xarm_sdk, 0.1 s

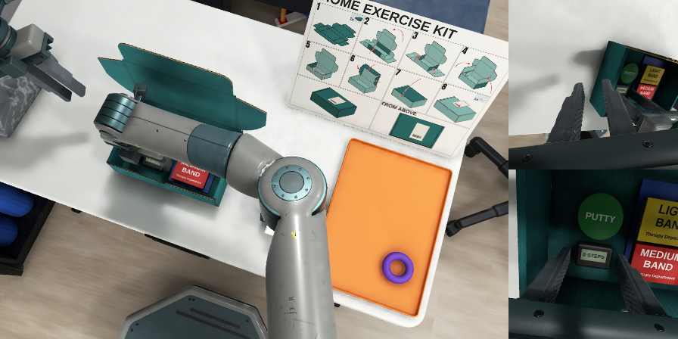R 521 228 772, 0 0 -100, 0 -100 0, 65. L 578 403 900, 0 -42 -91, 42 -82 38, 26. Base. Camera 317 -93 1767, 25 9 -96, 33 -94 0
right.set_servo_cartesian([521.1, 228.0, 771.9, 179.9, 0.0, 0.0])
right.set_gripper_position(431)
left.set_servo_cartesian([578.1, 402.6, 900.3, 157.1, 10.3, 22.9])
left.set_gripper_position(176)
base.move(0.0, 0.0, 0.0)

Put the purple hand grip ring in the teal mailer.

right.set_servo_cartesian([521.2, 222.3, 836.8, 180.0, 0.0, 0.1])
left.set_servo_cartesian([577.9, 402.6, 900.5, 157.1, 10.3, 22.9])
base.move(0.0, 0.1, 0.0)
